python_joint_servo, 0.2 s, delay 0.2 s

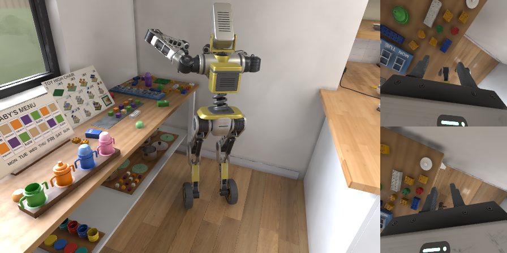R joints 83 11 -78 75 70 -89 56, 545 -6 150, 24 6 -97, 10 -99 -3, 32. L joints 128 44 -126 117 103 -67 54, 421 178 192, 18 -3 -98, -17 -99 0, 67. Torso joints 391. Base. Camera -1443 465 734, 86 -17 -48, -17 -99 4
right.servo_j([1.451, 0.198, -1.362, 1.309, 1.219, -1.551, 0.979])
right.gripper.move(0.032)
left.servo_j([2.240, 0.773, -2.192, 2.041, 1.790, -1.162, 0.944])
left.gripper.move(0.067)
torso.move(0.391)
base.move(0.000, 0.000, 0.000)

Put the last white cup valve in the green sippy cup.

right.servo_j([1.336, 0.168, -1.461, 1.319, 0.924, -1.183, 0.858])
